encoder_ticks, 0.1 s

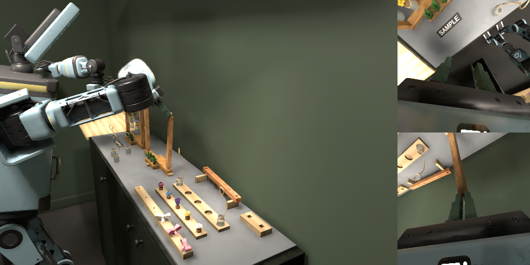R joints 118 27 -92 105 69 -92 93, 526 -115 285, 59 -15 -80, 28 96 3, 7. L joints 135 74 -110 122 -75 96 -3, 346 362 234, -1 -1 -100, -76 -65 2, 51. Torso joints 503. Base. Camera 45 -1235 602, 46 83 -31, 87 -49 1
3392,2360,998,3247,2831,997,3112,7,3580,2895,799,3432,1196,3143,2011,51,503,0,0,2048

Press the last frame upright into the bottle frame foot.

3382,2360,992,3240,2837,1001,3106,0,3585,2893,803,3430,1199,3146,2012,51,501,0,0,2048
